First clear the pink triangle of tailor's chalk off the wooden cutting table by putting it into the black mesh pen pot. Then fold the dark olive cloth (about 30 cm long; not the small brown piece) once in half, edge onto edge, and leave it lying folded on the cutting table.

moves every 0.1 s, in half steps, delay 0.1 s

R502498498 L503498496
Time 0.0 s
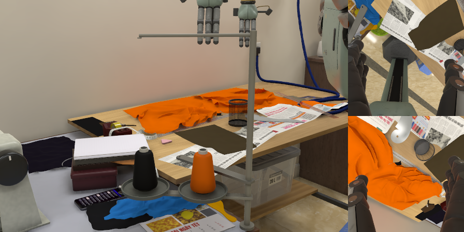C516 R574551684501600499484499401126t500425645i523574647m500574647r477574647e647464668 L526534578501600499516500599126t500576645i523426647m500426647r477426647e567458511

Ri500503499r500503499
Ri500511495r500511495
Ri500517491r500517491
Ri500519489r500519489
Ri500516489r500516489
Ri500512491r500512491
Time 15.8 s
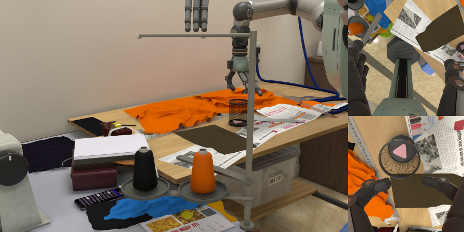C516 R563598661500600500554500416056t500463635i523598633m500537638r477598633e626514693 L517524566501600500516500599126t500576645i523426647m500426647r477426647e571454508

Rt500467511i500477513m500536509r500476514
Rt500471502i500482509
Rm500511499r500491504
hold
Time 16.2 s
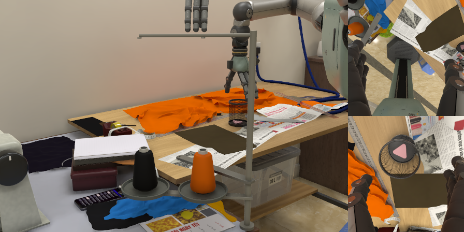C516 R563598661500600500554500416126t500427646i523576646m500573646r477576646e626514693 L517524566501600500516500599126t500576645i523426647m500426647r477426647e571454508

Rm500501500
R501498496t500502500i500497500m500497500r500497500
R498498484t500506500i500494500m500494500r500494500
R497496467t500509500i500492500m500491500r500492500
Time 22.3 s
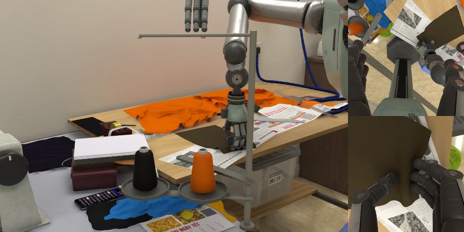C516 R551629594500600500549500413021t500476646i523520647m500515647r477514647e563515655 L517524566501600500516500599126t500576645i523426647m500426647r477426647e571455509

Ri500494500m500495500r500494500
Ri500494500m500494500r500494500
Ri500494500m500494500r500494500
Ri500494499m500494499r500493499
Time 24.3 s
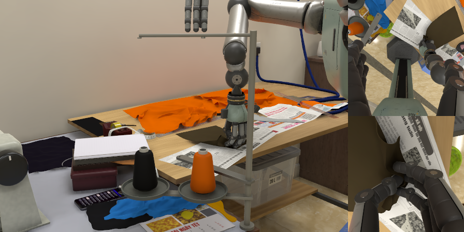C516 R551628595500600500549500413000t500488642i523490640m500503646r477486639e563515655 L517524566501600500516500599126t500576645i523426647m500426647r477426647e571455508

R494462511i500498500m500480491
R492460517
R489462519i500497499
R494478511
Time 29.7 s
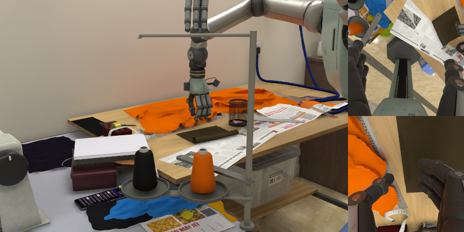C516 R521614647499600500549500413041t500470645i523528646m500528647r477528647e583512676 L517524566501600500516500599126t500576645i523426647m500426647r477426647e571454508

R510400485t500488500i500511500m500511500r500511500e515450496
R525404467t500487500i500512500m500512500r500512500e516438490
R542422443t500487500i500512500m500512500r500512500e514442488
R557446425t500487500i500512500m500512500r500512500e512448486
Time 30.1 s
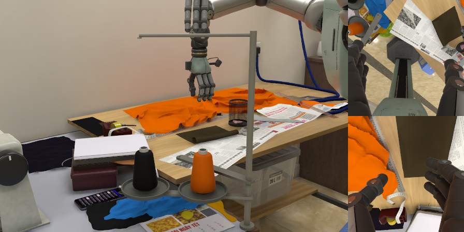C516 R523594644499600500549500413065t500458645i523541647m500541647r477541647e588501676 L517524566501600500516500599126t500576645i523426647m500426647r477426647e571455508

R564470416t500488500i500512500m500512500r500512500e504462484
R562482416t500488500i500512500m500512500r500512500
R555488425t500487500i500512500m500511500r500511500
R543490441t500488500i500511500m500511500r500511500
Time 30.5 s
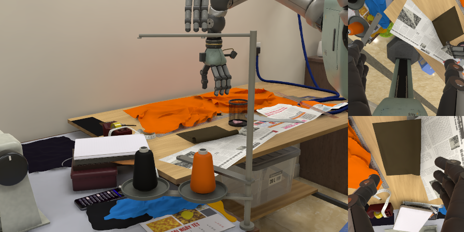C516 R536586627499600500549501413094t500444645i523555647m500556647r477556647e590492673 L517524566501600500516500599126t500576645i523426647m500426647r477426647e571455508

R532492456t500489500i500511499m500511499r500511499
R520494471t500490500i500508500m500511499r500509500
R510498485t500490500i500508500m500508500r500508500
hold
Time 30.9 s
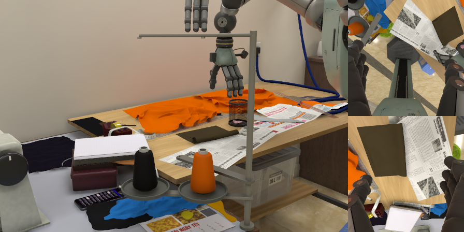C516 R543585617499600500549500413121t500431645i523569647m500570646r477569647e588491671 L517524566501600500516500599126t500576645i523426647m500426647r477426647e571455509

Rr500502500
Rt500499500
R502498498
hold
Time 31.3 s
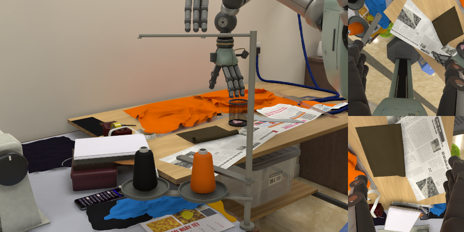C516 R543585617500600500549500413126t500424645i523574647m500574647r477574647e588491671 L517524566501600500516500599126t500576645i523426647m500426647r477426647e571455509

hold
hold
hold
hold
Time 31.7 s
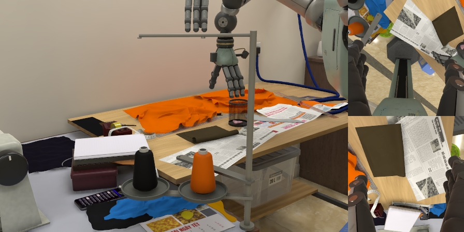C516 R543585617500600500549500413126t500424645i523574647m500574647r477574647e588491672 L517524566501600500516500599126t500576645i523426647m500426647r477426647e571455508

hold
hold
hold
hold
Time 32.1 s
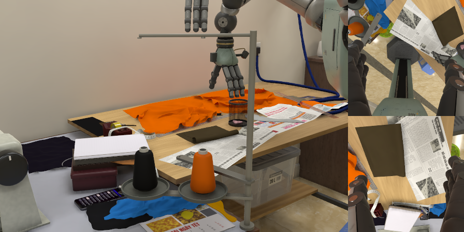C516 R543585617500600500549500413126t500424645i523574647m500574647r477574647e588491672 L517524566501600500516500599126t500576645i523426647m500426647r477426647e571455508

done
